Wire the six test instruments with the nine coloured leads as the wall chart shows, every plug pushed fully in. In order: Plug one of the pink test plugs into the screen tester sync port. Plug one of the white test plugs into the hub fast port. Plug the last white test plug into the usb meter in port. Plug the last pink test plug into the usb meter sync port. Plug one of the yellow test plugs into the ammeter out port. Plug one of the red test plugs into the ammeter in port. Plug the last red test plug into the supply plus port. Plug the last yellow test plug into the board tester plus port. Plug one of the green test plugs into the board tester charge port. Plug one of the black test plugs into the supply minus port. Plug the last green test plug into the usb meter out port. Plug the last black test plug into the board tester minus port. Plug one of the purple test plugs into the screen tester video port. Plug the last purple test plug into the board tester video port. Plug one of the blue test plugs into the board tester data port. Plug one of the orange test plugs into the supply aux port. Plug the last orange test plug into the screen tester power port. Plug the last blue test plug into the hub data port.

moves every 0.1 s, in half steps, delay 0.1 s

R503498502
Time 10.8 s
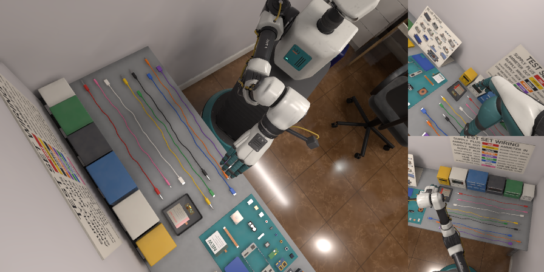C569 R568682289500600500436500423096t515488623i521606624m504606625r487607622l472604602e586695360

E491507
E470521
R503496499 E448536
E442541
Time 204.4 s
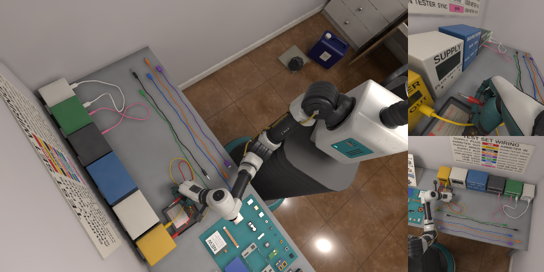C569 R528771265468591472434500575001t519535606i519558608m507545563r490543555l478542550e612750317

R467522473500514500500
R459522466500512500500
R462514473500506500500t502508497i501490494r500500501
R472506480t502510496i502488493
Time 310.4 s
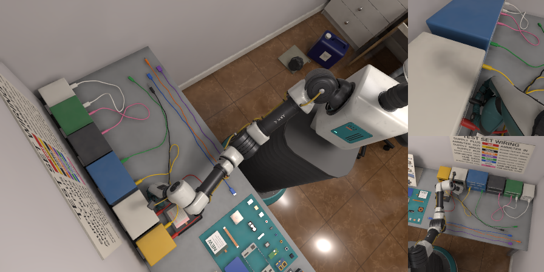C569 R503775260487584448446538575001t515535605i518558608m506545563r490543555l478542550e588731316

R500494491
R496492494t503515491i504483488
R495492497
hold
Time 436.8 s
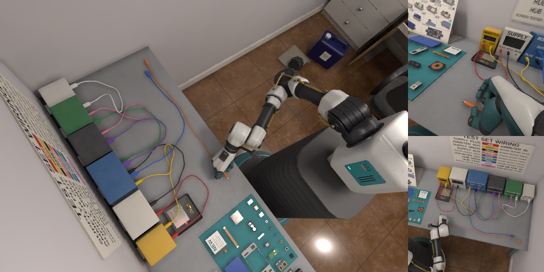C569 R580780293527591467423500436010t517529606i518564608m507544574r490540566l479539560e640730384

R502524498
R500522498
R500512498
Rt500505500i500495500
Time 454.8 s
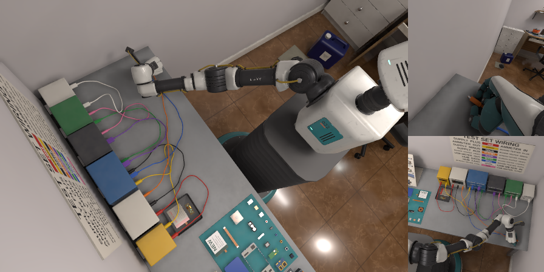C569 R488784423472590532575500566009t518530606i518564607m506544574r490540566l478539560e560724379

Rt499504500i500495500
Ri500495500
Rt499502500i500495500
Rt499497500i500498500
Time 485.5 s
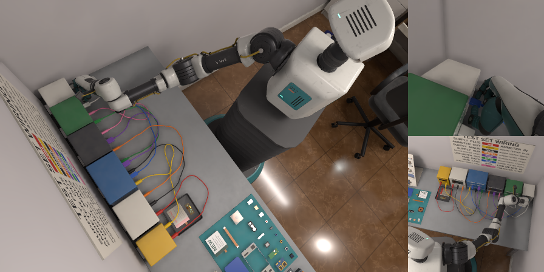C569 R420773374461590481440491580008t517531606i518562609m506545563r490543555l478542551e531729388

R562444529492492493500m500500506
R568454530492490493500m500500506r500498507l501498506
R559464524494490494500m500500506r500500504l500499503
R540476514496492494500m500499505r500500504l500500503
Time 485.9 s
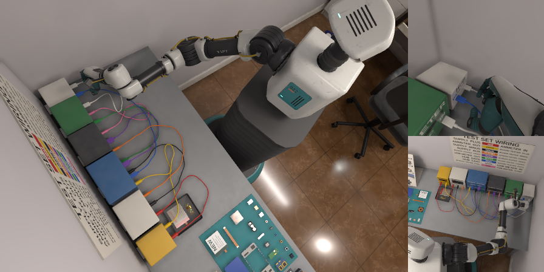C569 R431764379466590474437498577015t517526606i517567608m506544569r490541561l478540556e534727410

R520488505m500499504l500500502
R506494500r500500502
Rr500500502
Rl501500501
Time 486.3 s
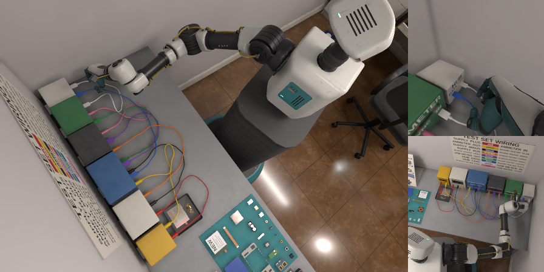C569 R434762380468591472434500576014t517526606i517567608m506543574r490541564l478540558e534722420

Rr500499501
Rr500499501
hold
hold
R501496498l500499501
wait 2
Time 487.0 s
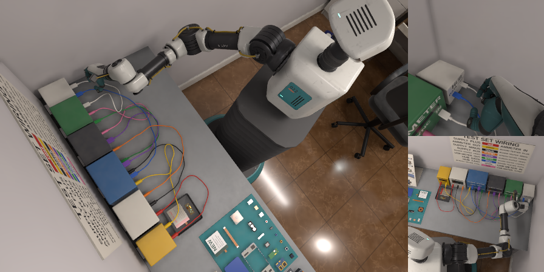C569 R434762380468591472434500575014t517526606i517567608m506543574r490540566l479539560e534721420

hold
R527478496500510500500t498489502i498512501
R553458493500522500500
R571442490500528500500
R572442493500528500500
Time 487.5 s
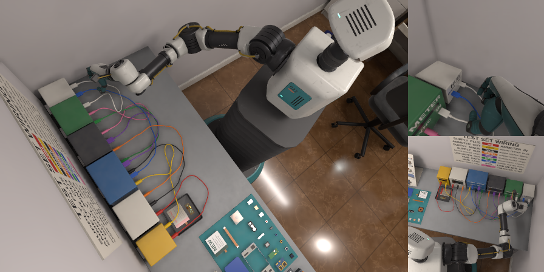C569 R439759379466591474440500580027t516518608i516577609m506543574r490540566l479539560e534720422

R561452493500524500500t500499500
R546464495500518500500
R527480496501510498500
R511490498
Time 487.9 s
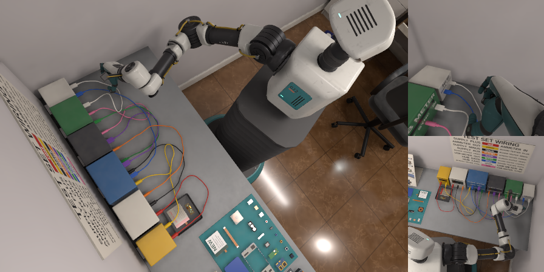C569 R450750378462590480454500589031t516515608i516579609m506543574r490540566l479539560e534717425

hold
hold
hold
hold
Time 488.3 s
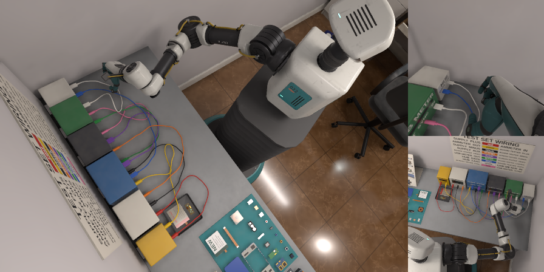C569 R451749378462591481455500589031t516515608i516579609m506543574r490540566l479539560e534717425

hold
hold
hold
hold
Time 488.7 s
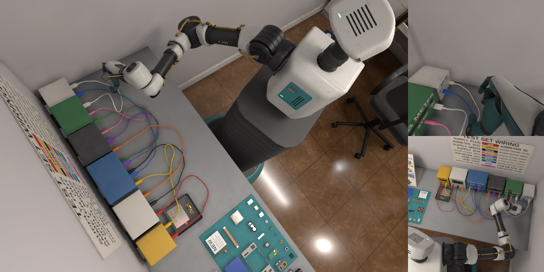C569 R451749378462591481455500589031t516515608i516579609m506543574r490540566l479539560e534717425

hold
hold
hold
hold
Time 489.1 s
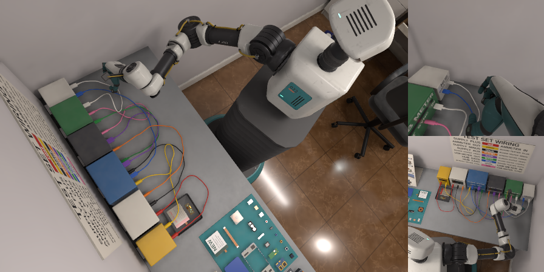C569 R451749378462591481455500589031t516515608i516579609m506543574r490540566l479539560e534717425

done
